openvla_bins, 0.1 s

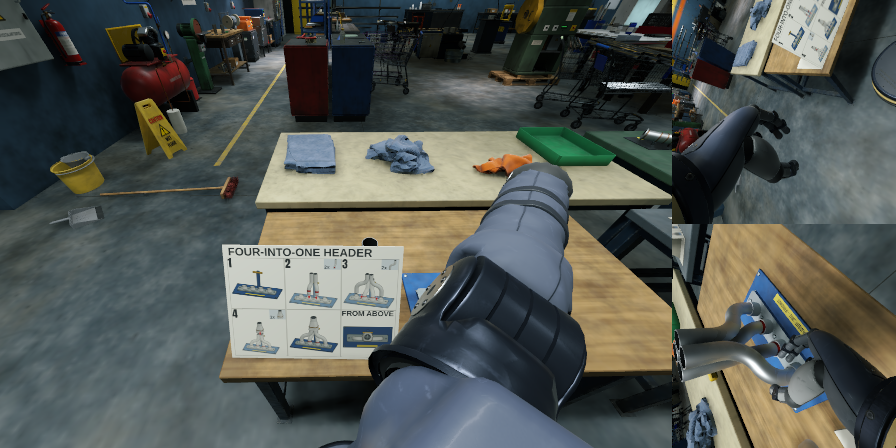R 315 185 668, 21 -52 83, 60 74 31, 45, tips 14 17 124, 23 76 126, 6 78 125, -10 41 62, -21 40 56. L -597 222 197, -23 71 66, -53 48 -70, 44, tips 15 -17 124, 24 -76 126, 6 -76 125, -10 -40 66, -22 -39 60. Base. Head -50 42. Camera 1449, 0 -74 -67

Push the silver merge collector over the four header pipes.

128 128 127 128 128 128 117 129 129 129 128 128 128 128 128 128 128 128 129 128 128 128 128 128 128 128 128 128 117 128 128 128 128 128 128 128 128 128 128 128 128 128 128 128 128 128 128 128 128
